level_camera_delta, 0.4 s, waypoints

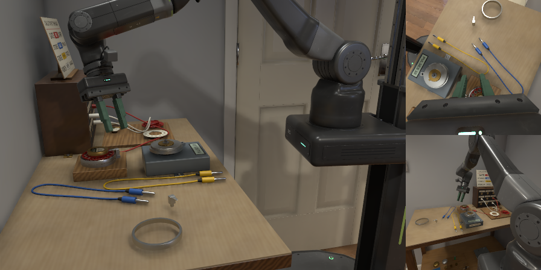R -210 227 811, 29 91 -30, -72 1 -70, 30. Base. Camera 363, 0 30 95, 100 1 0

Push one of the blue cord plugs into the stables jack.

R508532409500448499500 B500500500
